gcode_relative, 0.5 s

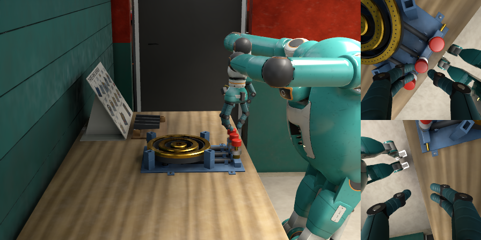R 288 -205 154, 1 0 -100, 94 -35 1, 39, tips 0 -29 145, 12 27 147, -12 27 147. L 378 7 128, 3 1 -100, -94 -33 -4, 26, tips 0 22 145, 12 -21 147, -12 -21 146. Base. Camera 893 1576 628, -19 -94 -28, -98 20 0

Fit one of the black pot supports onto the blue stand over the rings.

T1 G91 G1 X0.0 Y0.0 Z0.0 A0.0 B0.0 C0.0 S38.5
T2 G91 G1 X0.0 Y0.0 Z0.0 A0.0 B0.0 C0.0 S26.8
M100 (base) 47.8 -21.5 -7.7
